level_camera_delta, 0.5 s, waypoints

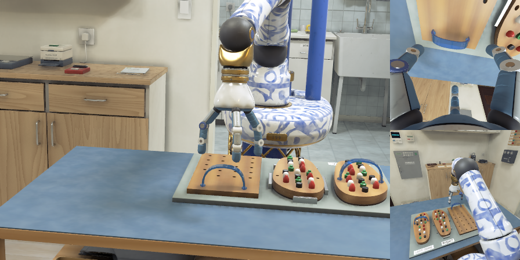R 91 351 1256, -1 99 -15, 89 -6 -44, 127, tips 0 -71 147, 62 36 147, -62 36 147. Base. Camera 1269, 1 24 97, 100 -3 0

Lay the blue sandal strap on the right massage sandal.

R479513498496523499501t500500500i500500500m499500500 B500500500
